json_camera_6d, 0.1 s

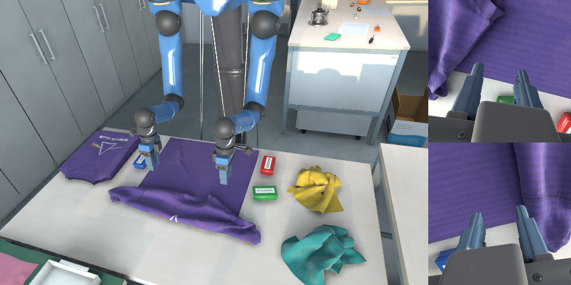R -258 93 1198, 4 85 52, -32 50 -80, 40. L 45 138 1104, 4 85 52, 32 -51 80, 39. Base. Camera 1713, -8 -77 -63
{"right": {"position": [-0.258, 0.093, 1.198], "rotation": [0.947, 0.134, -0.293, -0.319, 0.505, -0.802], "gripper": 0.040}, "left": {"position": [0.045, 0.138, 1.104], "rotation": [-0.946, -0.138, 0.293, 0.322, -0.507, 0.800], "gripper": 0.039}, "base": [0.000, 0.000, 0.000]}

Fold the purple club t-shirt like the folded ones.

{"right": {"position": [-0.260, 0.101, 1.194], "rotation": [0.947, 0.134, -0.293, -0.319, 0.516, -0.795], "gripper": 0.040}, "left": {"position": [0.045, 0.147, 1.096], "rotation": [-0.939, -0.152, 0.309, 0.342, -0.515, 0.786], "gripper": 0.039}, "base": [0.000, 0.000, 0.000]}
